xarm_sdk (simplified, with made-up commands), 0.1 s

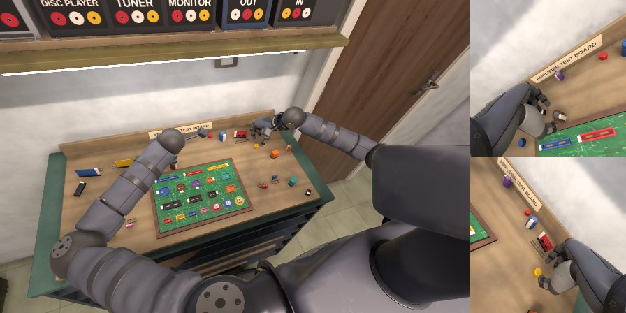R 609 -123 63, 0 0 -100, 94 35 0, 17, tips 15 24 124, 16 68 125, 6 44 73, -10 41 65, -21 39 59. L 598 231 83, 0 0 -100, -98 -18 0, 20, tips 15 -21 124, 16 -70 125, 6 -43 74, -10 -40 66, -21 -39 59. Camera 78 252 739, 55 -29 -78, -34 -93 11
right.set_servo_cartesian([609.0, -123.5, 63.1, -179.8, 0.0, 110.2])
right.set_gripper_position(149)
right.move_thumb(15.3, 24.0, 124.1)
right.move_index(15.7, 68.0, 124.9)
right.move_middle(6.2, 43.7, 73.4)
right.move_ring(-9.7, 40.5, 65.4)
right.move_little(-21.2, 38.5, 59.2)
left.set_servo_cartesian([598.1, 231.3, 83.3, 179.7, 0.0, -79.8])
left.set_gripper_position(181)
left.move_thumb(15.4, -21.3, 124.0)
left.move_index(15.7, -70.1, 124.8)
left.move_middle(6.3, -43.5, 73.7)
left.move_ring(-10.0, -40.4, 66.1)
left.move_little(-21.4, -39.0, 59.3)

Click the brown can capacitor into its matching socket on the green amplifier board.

right.set_servo_cartesian([609.2, -123.4, 56.0, -180.1, 0.0, 110.1])
right.set_gripper_position(107)
right.move_thumb(15.3, 29.0, 123.1)
right.move_index(15.7, 63.0, 123.9)
right.move_middle(6.2, 43.7, 72.4)
right.move_ring(-9.7, 40.5, 64.4)
right.move_little(-21.3, 39.5, 58.2)
left.set_servo_cartesian([597.8, 232.2, 76.1, 179.8, -0.2, -79.6])
left.set_gripper_position(192)
left.move_thumb(15.4, -21.8, 124.3)
left.move_index(15.6, -72.3, 125.1)
left.move_middle(6.1, -43.9, 73.9)
left.move_ring(-10.1, -40.9, 66.1)
left.move_little(-21.1, -39.0, 59.1)
